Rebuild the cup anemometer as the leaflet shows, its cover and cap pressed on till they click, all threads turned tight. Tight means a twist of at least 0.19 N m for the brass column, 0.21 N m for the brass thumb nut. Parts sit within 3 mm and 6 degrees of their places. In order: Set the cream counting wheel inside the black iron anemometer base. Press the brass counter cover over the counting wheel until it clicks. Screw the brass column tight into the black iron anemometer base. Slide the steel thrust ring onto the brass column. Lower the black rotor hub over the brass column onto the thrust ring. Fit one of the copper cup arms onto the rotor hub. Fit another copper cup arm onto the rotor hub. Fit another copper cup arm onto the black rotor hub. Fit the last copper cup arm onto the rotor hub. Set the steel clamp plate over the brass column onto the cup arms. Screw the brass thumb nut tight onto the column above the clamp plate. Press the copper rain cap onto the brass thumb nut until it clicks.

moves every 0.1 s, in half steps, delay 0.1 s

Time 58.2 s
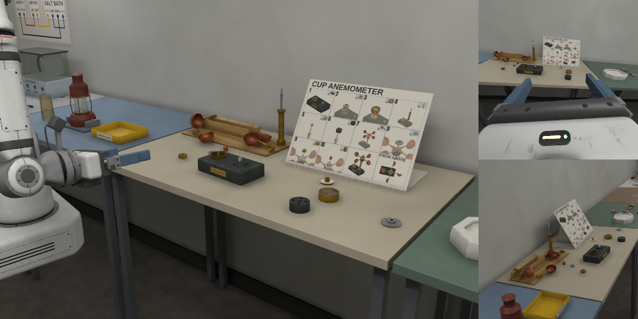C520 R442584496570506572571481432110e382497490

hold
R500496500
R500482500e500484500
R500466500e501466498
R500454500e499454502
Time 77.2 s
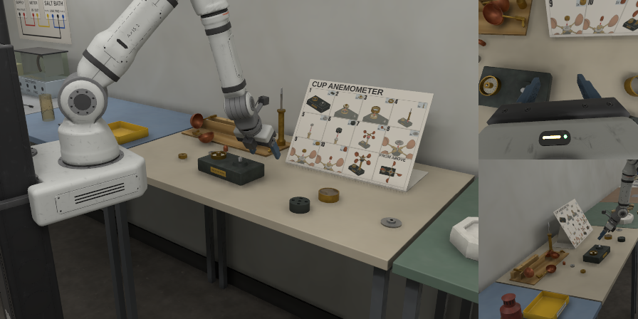C520 R523625604537578551580501440081e469493566

R598508420498536499500
R598508420499534497500
R596508419499534497500
R595508420500534496500
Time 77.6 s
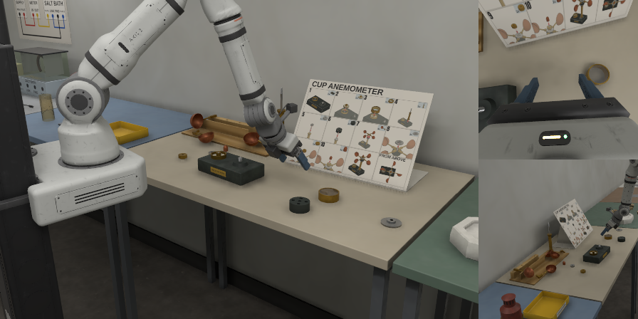C520 R543627587549577540562501422081e475498559

R588510428500530496500
R574516438500524496500
R550520463501516498500
R524522484
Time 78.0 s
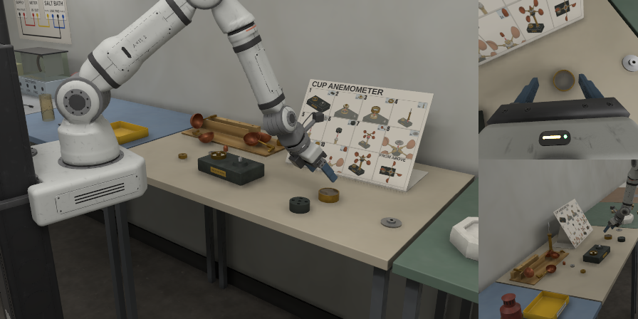C520 R559630574557576531547501412081e481504554

R509516496498502499500
R503508499
hold
R500500500
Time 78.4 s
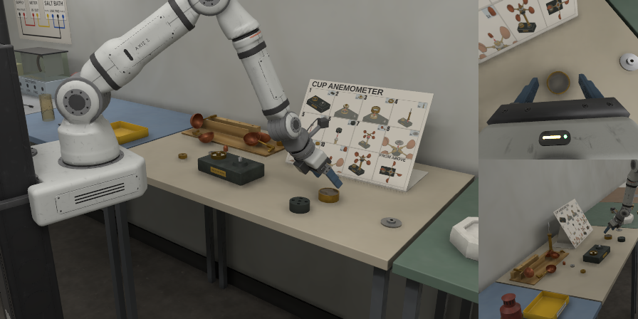C520 R560632573558576530547500412081e482506554

hold
hold
R500500500
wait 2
R502516504
R507532507
R509540508
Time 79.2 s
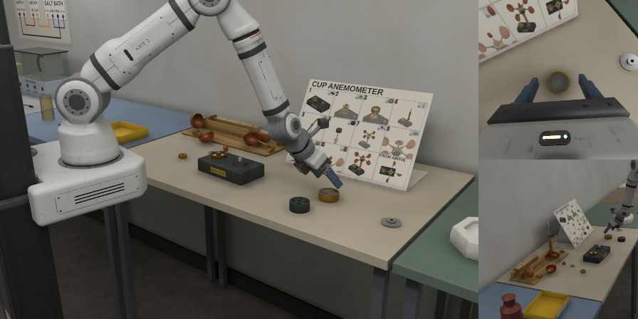C520 R561634574558576530547500412081e484509554

R506540506
R503534502501500498500
R502526501
R500514500
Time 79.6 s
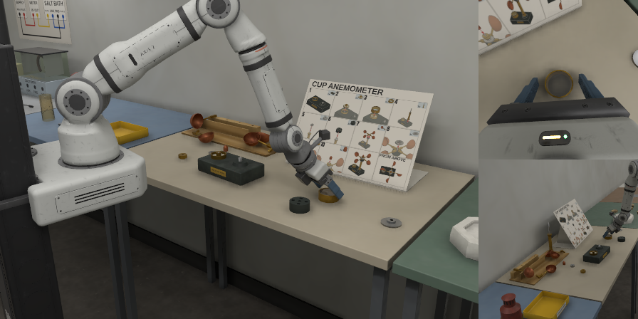C520 R562642575558575531547500412081e488514555

hold
hold
R498500499500500500460
R498500499500500500460
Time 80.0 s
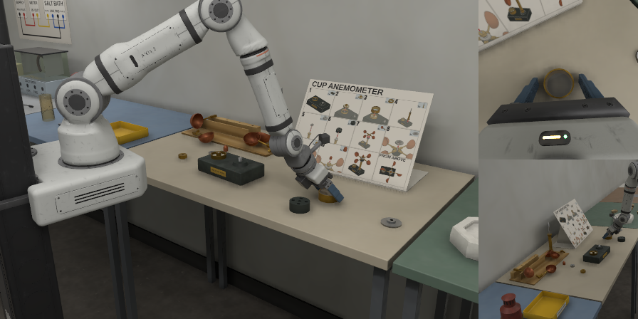C520 R562643575558575531547500412081e488516555

R500500500500500500460
R500500500500500500460
R500500500500500500460
R500500500500500500460
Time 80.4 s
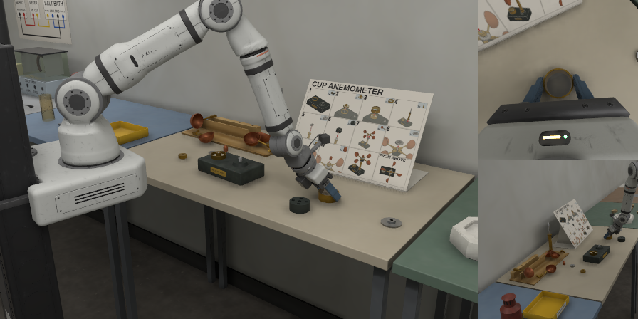C520 R562643575558575531547500412058e488516555

R500500500500500500490
R500500500500500500490
R500500500500500500490
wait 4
R496482502
R489464507500498500500
R464456527499490502500
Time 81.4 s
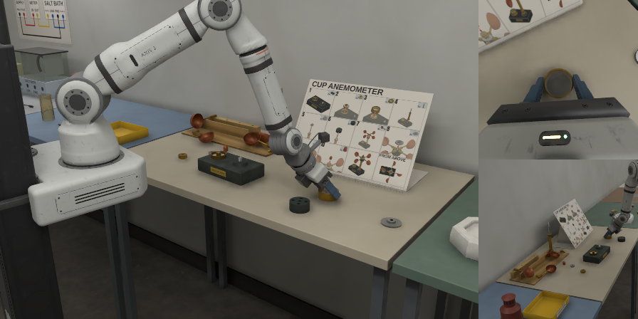C520 R562641575558575531547500412058e488515555

R436460549501480503500
R412466568501472503500
R400468576501468503500
R393470579501466503500
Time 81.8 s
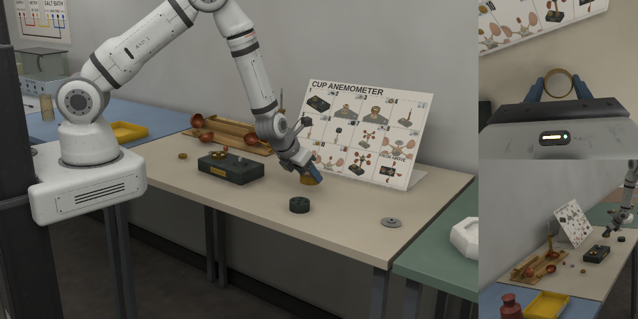C520 R547633586552576539560500420058e481505558

R393472579502464501500
R393472579503462499500
R390472580503462499500
R390472580504462500500
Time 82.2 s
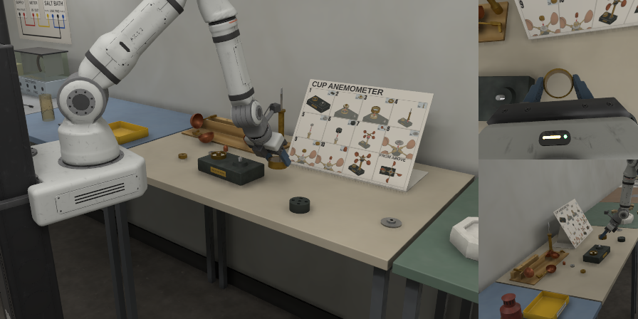C520 R521626605538576553580501441058e470494567

R389476579506460499500
R387482578504456498500
R387492578501454498500
R390502573500454500500
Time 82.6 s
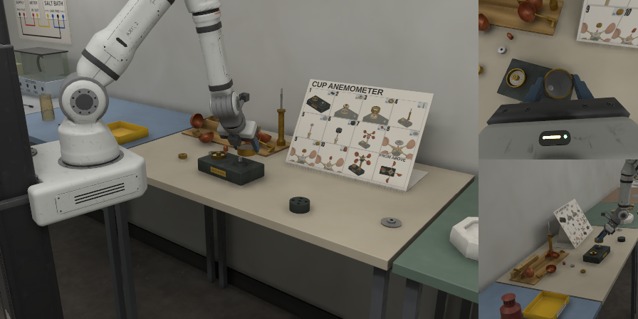C520 R500623619524574562593500464058e464490573

R398512564500458500500
R426514546500468500500
R453514529499478502500
R477508514499488502500
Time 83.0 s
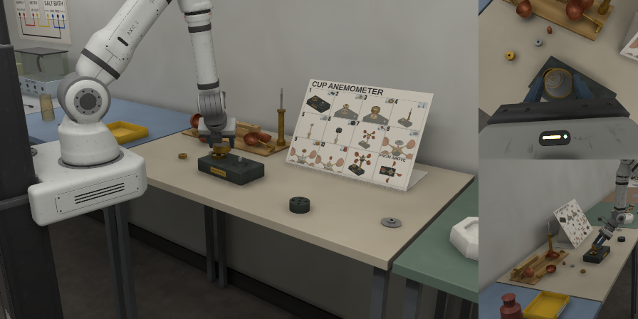C520 R482625631507575566599500490058e460490582

R489504507500494500500
hold
hold
R500500500
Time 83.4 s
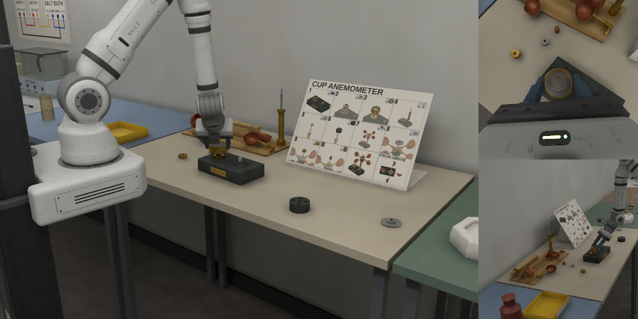C520 R479626632504575566600500494058e460491584

hold
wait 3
R501506513
R501512524
R501516522
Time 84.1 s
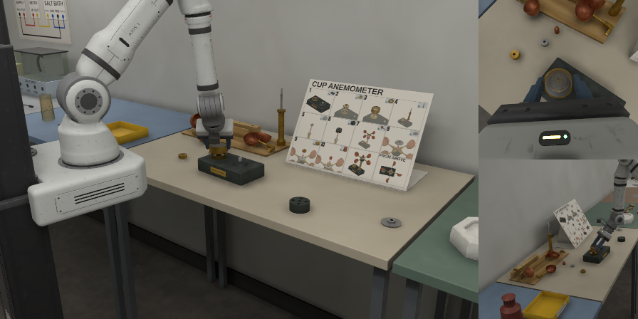C520 R480627635504575566600500494058e461493586

R501514510
R499512502
R498512499
hold
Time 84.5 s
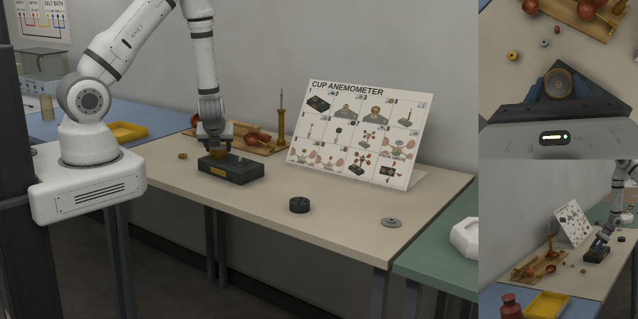C520 R479630636504575566600500494058e463495588

hold
hold
hold
hold
R500506500
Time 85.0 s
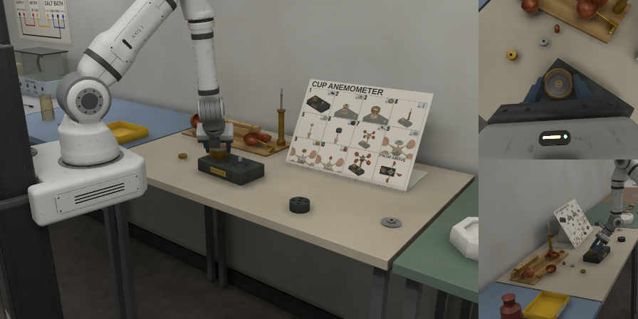C520 R479630636504575566600500494058e463495588

R500514500
R499516502
R500516500
R499516502
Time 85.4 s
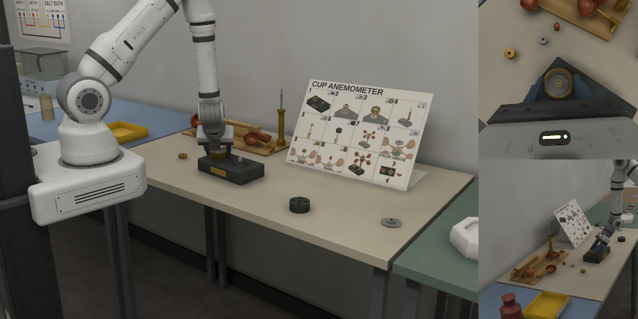C520 R480632636504575566600500494058e464497589

R499522502
hold
hold
hold
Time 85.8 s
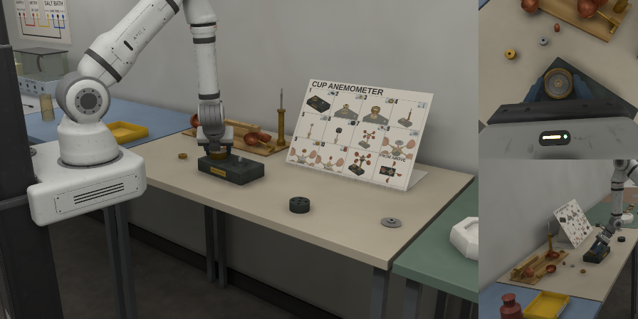C520 R480633636504574567600500494058e466498589

R499512502
R499504502
R499500502
R499496502
hold
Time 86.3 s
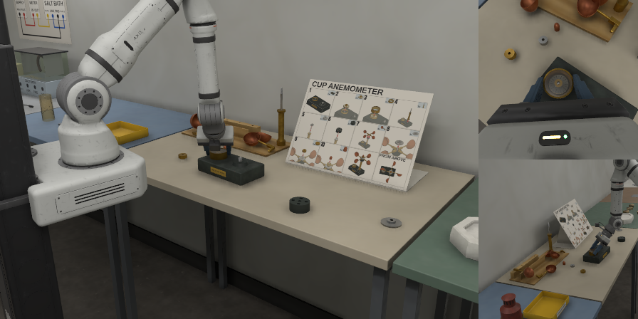C520 R480633636504575566600500494058e465497589

hold
hold
R499496502500500500515
hold
hold
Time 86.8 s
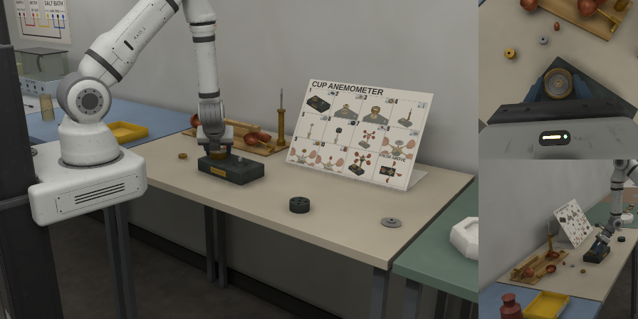C520 R480633636504575566600500494058e464497589

hold
hold
hold
R500490493500498500500
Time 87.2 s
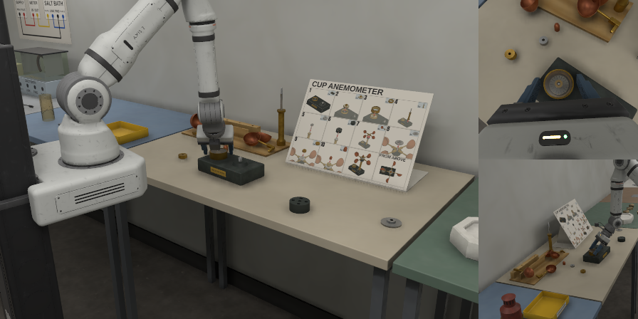C520 R479632637504575566600500494073e464497589

R499474483501496498500
R503460488506480487500
R507452507513456472500
R515454526517438459500
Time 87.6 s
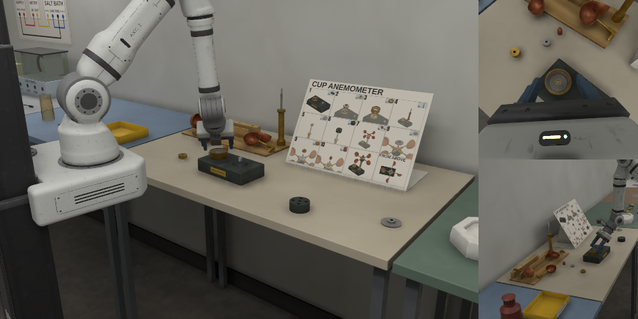C520 R480626635502573568600493504073e462493585

R521460534519428451500
R523466538520426446476
R526470538519424443500
R528472539518424441500
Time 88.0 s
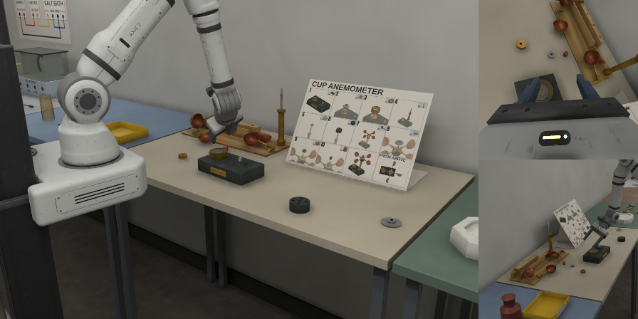C520 R485617643487564576569451553068e463493583

R526472538520426442500
R524472537520426442500
R525474535520426442500
R526476533520426442500
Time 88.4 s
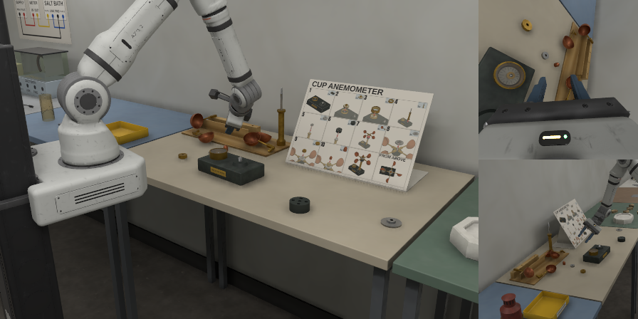C520 R490611651473562574505424565049e465495585

R527478531522426443500
R526478530522426443500
R525476532520426442500
R527476531520424442500
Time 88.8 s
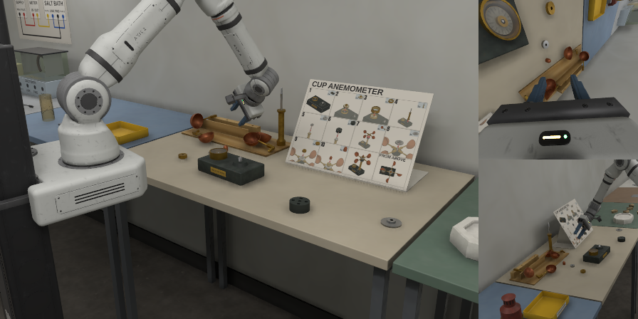C520 R495607657462564567449425543049e466498588

R527478531519424443500
R530480531520422446500
R530478531517422447500
R531478529516422449500
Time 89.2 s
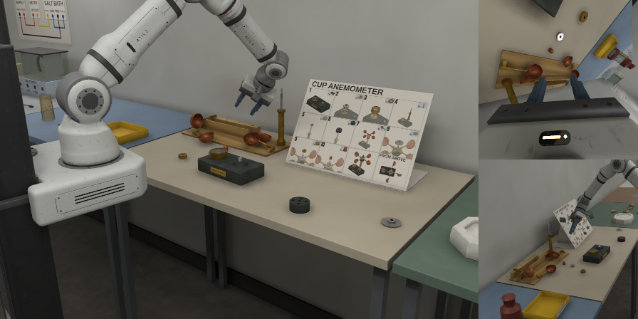C520 R501602663456573553412453491049e466501592

R531476529516420449500
R533478530513418449500
R535478531510418450500
R536476532508416453500
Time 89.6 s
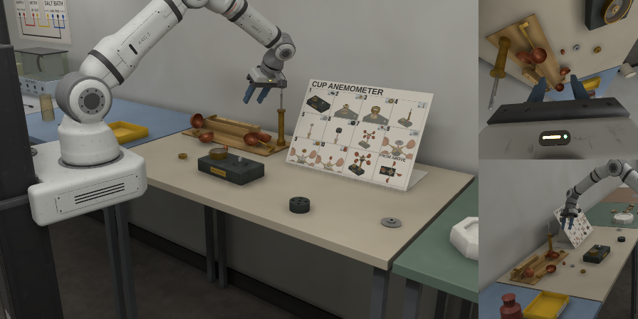C520 R509597671461586533428494430049e466506601

R537476531505416454500
R539476532503416454500
R538474533499414457500
R541472533493416458500
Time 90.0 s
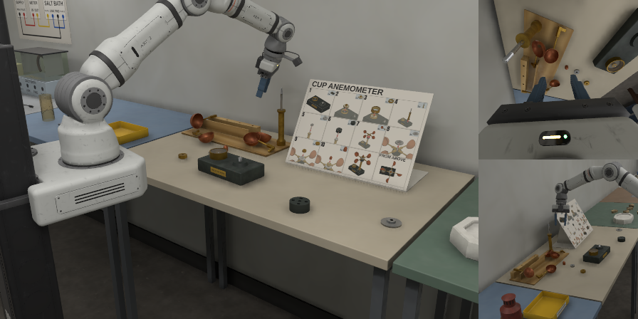C520 R516592677475595517477511403049e465510606

R542474534491418461500
R534476529491432469500
R523484519492454479500
R515490510495474485500
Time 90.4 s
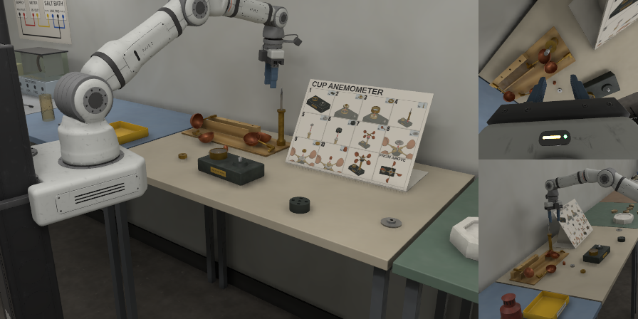C520 R524587683495600502533504406049e464517615

R508494505498488492500
R503498502499494497500
hold
R500500500
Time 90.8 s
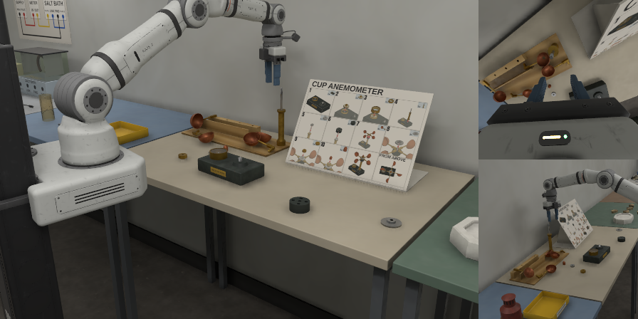C520 R526586684500600500542500409049e463519616

hold
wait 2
B503500500
B511500500
B520500500
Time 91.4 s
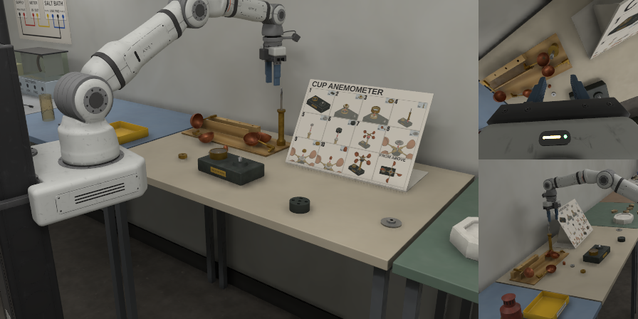C520 R526585685500600501542501409049e465519618

B526500500
B526500500
R498498499 B519500500
B509500500
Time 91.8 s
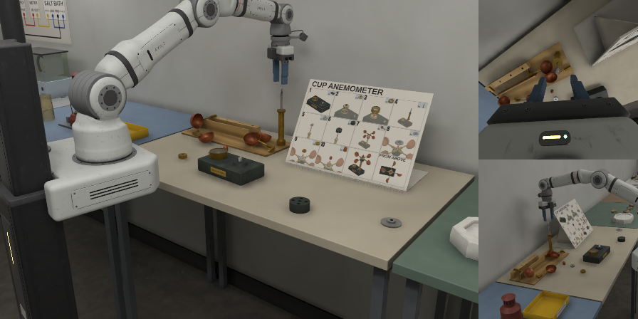C520 R534586691500600500542500409049e471519623

hold
hold
hold
hold
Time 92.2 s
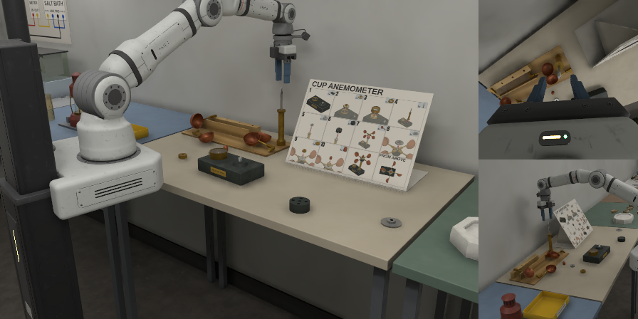C520 R535586692500600500542501409049e473519624

hold
hold
R498516499
R497536498
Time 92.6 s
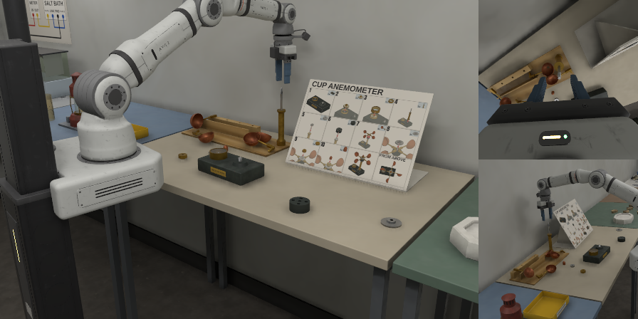C520 R535586692500600501542501409049e473519624

R495556497
R495568497
R498576496
R499572497
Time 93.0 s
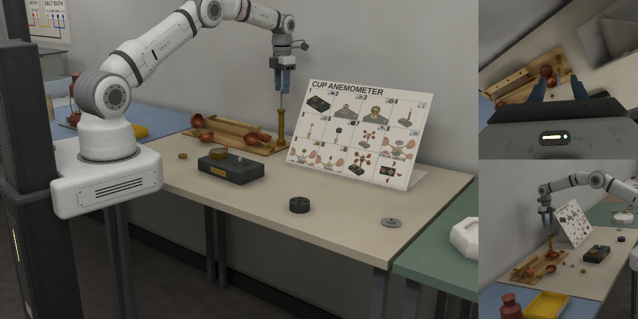C520 R534599692500600500542500409049e473521625

R498556499
R498540499
R498526499
R500518500
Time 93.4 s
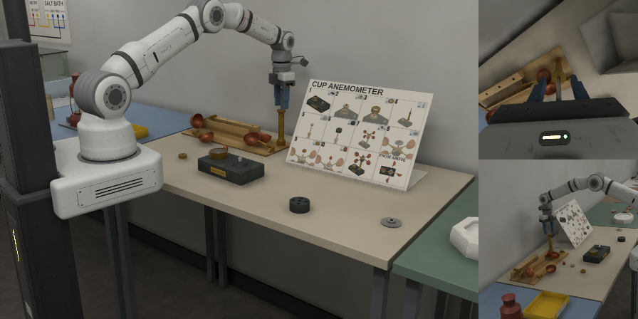C520 R534610691500600500541500409049e474524626

hold
R500502500
R500498500498500499460
R500500500498500499460
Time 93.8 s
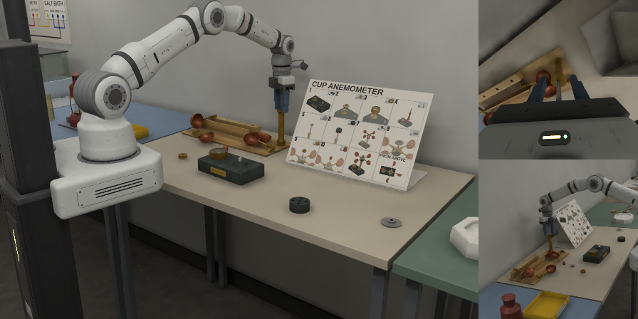C520 R534612692500600500541500409049e475525626

R500500500500500500460
R501498498500500500462
hold
R498498499
